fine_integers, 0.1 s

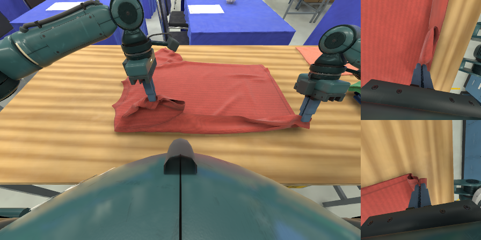R 373 -382 860, -41 -2 -91, -91 -1 41, 3. L 417 85 904, -17 -12 -98, -98 4 17, 3. Base. Head 0 54. Camera 102 0 1216, 59 0 -81, 0 -100 0
37257,-38211,85970,19934,-19653,-4145,331,41717,8499,90435,20442,-21057,-564,258,0,0,0,4,9425

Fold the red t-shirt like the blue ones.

37962,-38185,85754,19691,-19392,-4547,56,44261,8433,89789,20416,-20839,-619,104,1,-18,0,16,9423
